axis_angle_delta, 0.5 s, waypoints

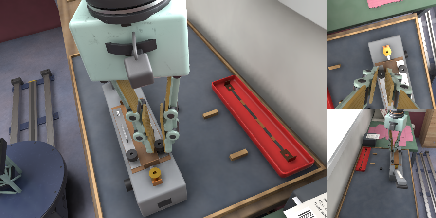R 609 -507 887, 0 0 -100, -93 37 0, 18. Camera 562 -781 1245, 16 67 -72, 94 -33 -11

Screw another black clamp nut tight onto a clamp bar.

position: 0.0 0.0 0.0; rotation: 0.01 0.00 -1.00 46.1; gripper: 0.0
